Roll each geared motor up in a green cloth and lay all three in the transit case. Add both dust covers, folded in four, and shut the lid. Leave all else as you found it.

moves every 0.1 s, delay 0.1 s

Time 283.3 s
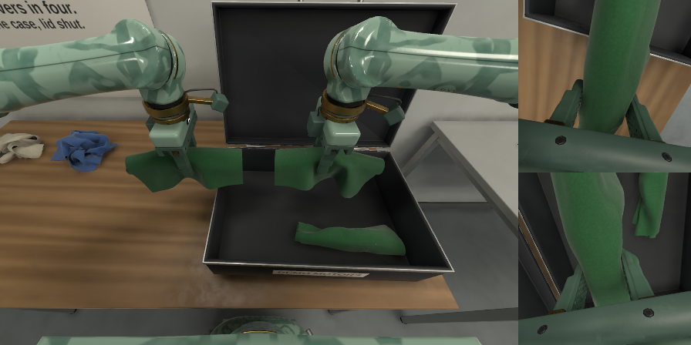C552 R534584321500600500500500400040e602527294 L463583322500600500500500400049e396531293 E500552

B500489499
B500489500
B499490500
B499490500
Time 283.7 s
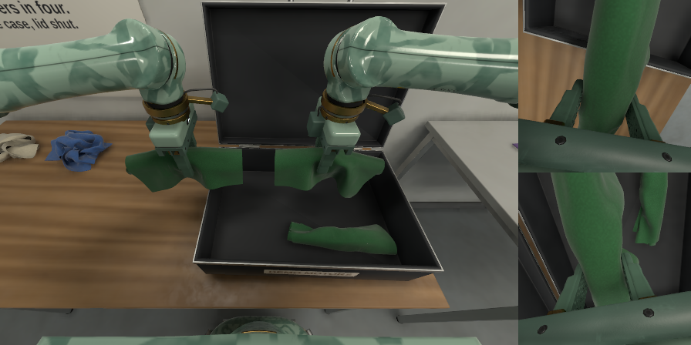C552 R534584321500600500500500400040e602527294 L463583322500600500500500400049e396531293 E500552

B500490500
B500490500
B499491500
B499491500
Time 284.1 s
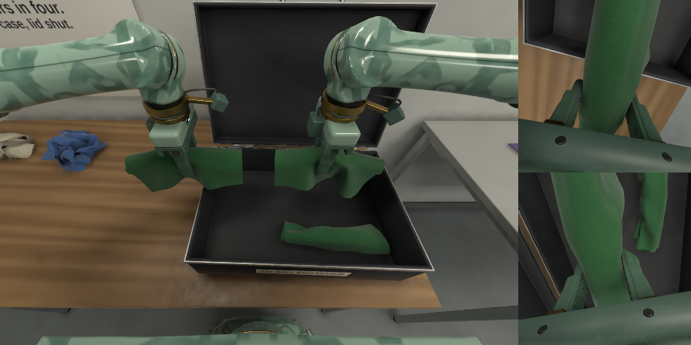C552 R534584321500600500499500400040e602527294 L463583322500600500500500400049e396531293 E500552

B500492500
B500492500
B500492500
B500493500
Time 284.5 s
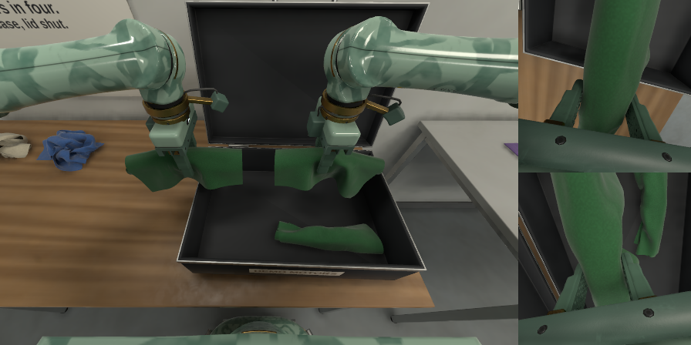C552 R534584321500600500500500400040e602527294 L463583322500600500500500400049e396531293 E500552

B499494500
B499494500
B500495500
B500495500
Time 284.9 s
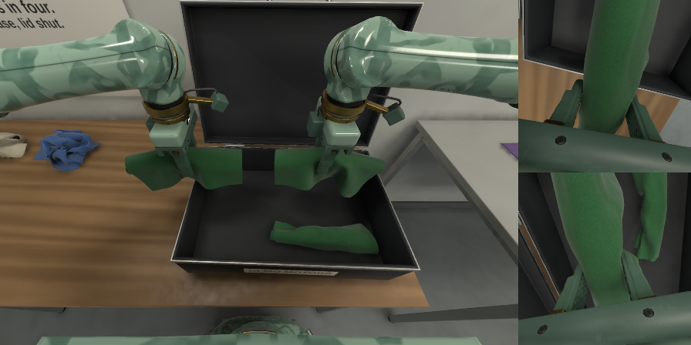C552 R534584321500600500500500400040e602527294 L463583322500600500500500400049e396531294 E500552

B500496500
B500496500
hold
B500498500
